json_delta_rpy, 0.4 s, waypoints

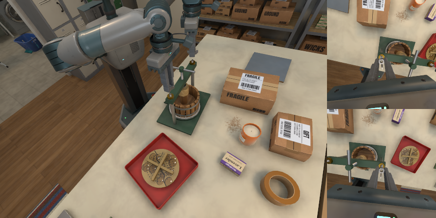R 667 -151 286, 0 -1 -100, 26 -96 1, 20. L 596 74 285, 0 0 -100, 57 -82 0, 19. Base. Camera 1027 -435 731, -52 34 -78, 68 71 -14

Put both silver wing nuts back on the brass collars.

{"right": {"position": {"x": 0.0, "y": 0.4, "z": -15.4}, "rotation": {"roll": 0.2, "pitch": -0.1, "yaw": -0.1}, "grip": 0.00}, "left": {"position": {"x": 0.6, "y": -1.2, "z": -15.1}, "rotation": {"roll": -0.1, "pitch": -0.1, "yaw": 0.4}, "grip": 0.00}, "base": {"forward": 0.1, "left": 0.0, "turn_left": 0.0}}
